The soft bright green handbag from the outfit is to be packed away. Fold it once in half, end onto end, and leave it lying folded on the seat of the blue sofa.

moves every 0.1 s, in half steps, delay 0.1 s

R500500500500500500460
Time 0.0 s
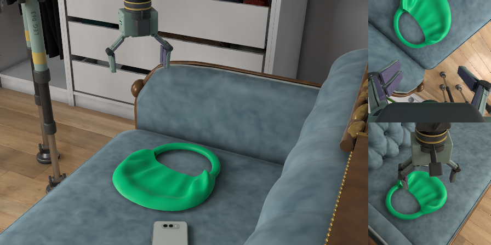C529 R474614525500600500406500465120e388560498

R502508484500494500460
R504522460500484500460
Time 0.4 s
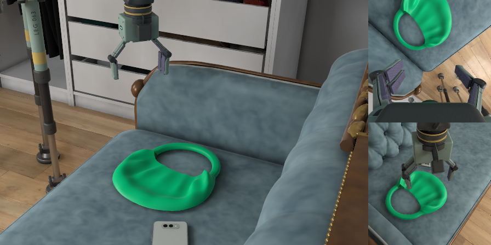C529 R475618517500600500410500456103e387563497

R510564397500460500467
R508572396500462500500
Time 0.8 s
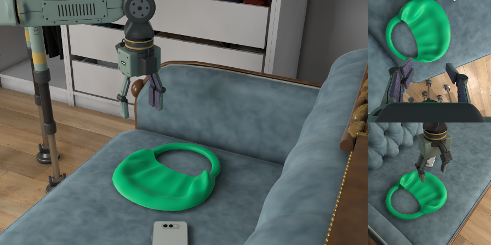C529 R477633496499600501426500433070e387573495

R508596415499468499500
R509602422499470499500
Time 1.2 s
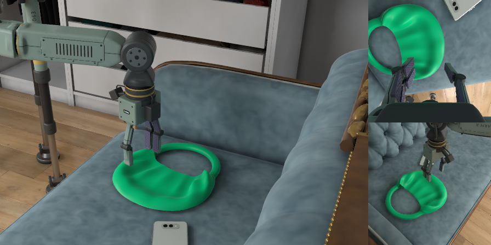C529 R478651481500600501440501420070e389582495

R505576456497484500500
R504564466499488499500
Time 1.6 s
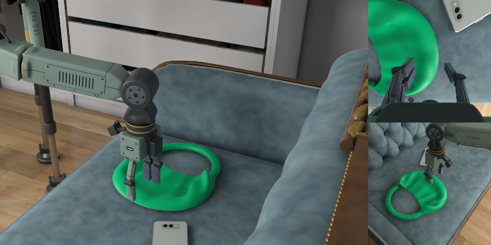C529 R479666472499600501450500414070e393591496

hold
R500498500500500500500
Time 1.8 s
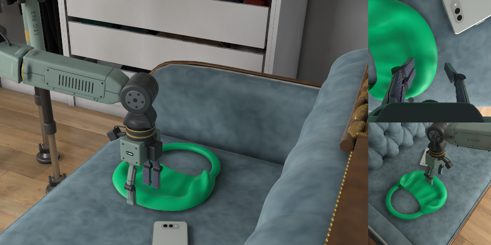C529 R479667472500600500450500413070e393592497

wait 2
R500502500
R501506499
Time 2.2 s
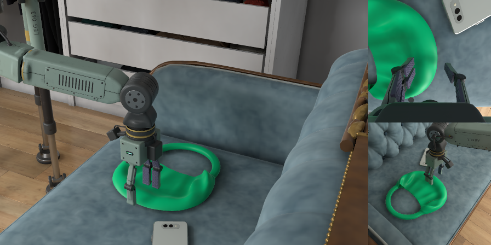C529 R479667472500600500451500413070e393592496

R500510497
R500510497
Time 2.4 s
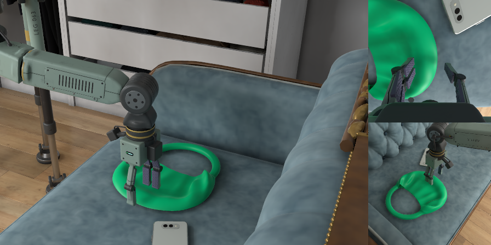C529 R479667472500600500451500413070e393592497

R500508500
R500508500
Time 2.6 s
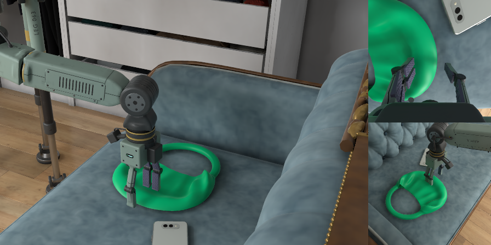C529 R479669471500600500451500413070e393593497

R500510500
R500510500
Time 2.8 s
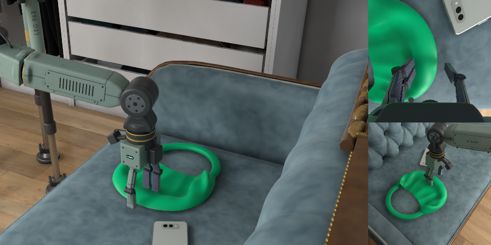C529 R479669471500600500451500413070e394593497

R500512500
R500512500
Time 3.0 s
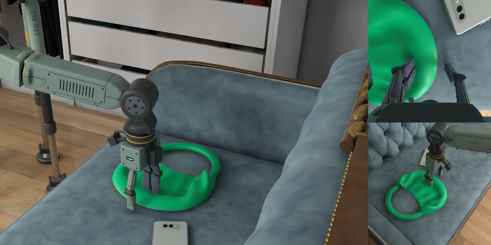C529 R479671471500600500451500413070e394594497

R500512500
R500500500
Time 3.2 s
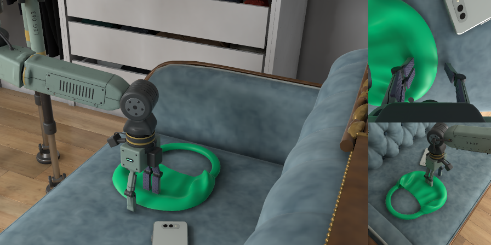C529 R479671471500600500451500413070e394594497

hold
hold
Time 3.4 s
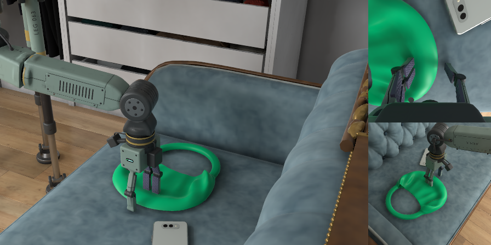C529 R479671471500600501451500413070e394594497

hold
hold
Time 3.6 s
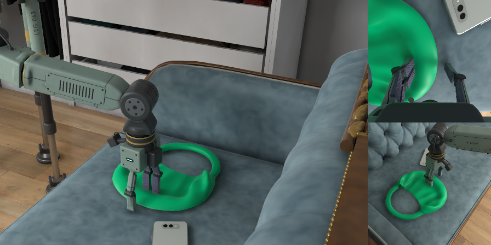C529 R479671471500600500451500413070e394594497

hold
R500500500500500500460
R500500500500500500460
R500500500500500500460
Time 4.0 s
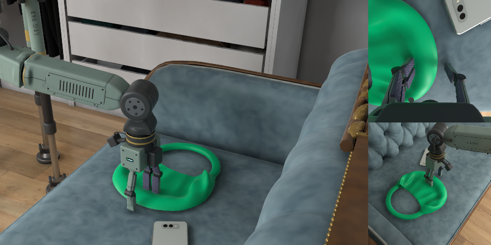C529 R479671471500600500451500413068e394594497

R500500500500500500460
R500502497499500501460
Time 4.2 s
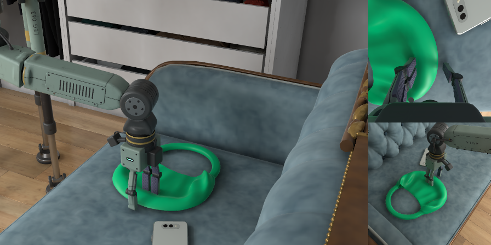C529 R479671472500600501451501413058e394594497

R499502496499500501460
R497504497499500501460
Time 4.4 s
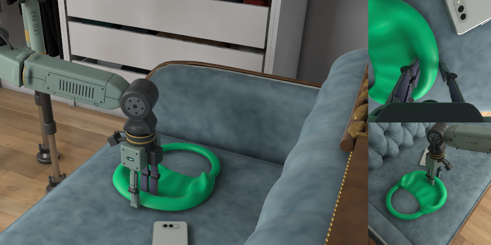C529 R479670472500600500451500413037e394594497

R497504497500500500490
R499504499500500500490
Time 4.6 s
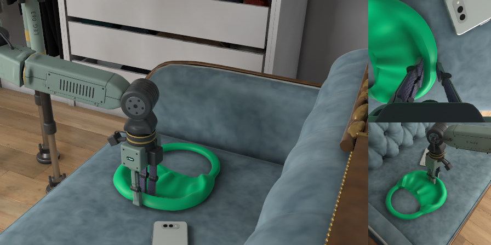C529 R479670471500600500451500413020e394594497

R500504500500500500490
R500504500499500501490
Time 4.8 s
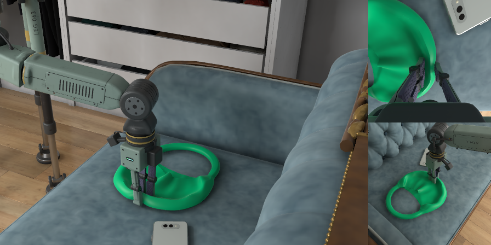C529 R479670471500600501451501413019e394594497

R500504500499500501492
R500504500500500500494
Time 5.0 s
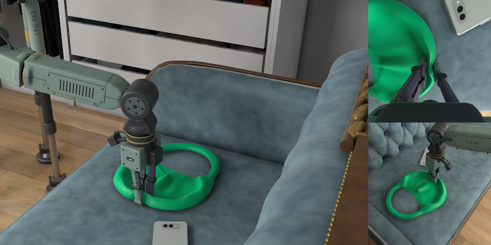C529 R479670471500600500451500413011e394594497

R500504500499500499494
R500502500499500499494
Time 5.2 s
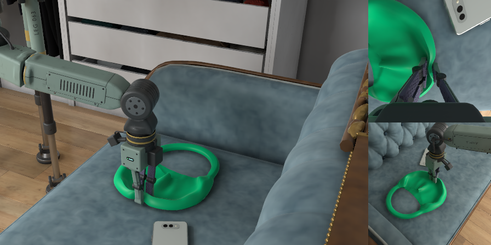C529 R479670471500600500451500413011e394594497

hold
R500504500500500500495
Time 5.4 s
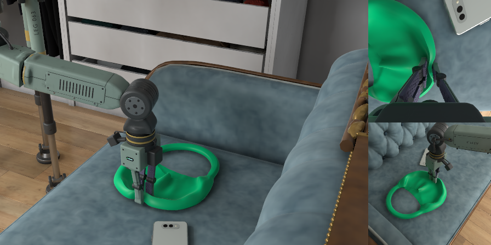C529 R479670471500600500451500413007e394594497

hold
hold
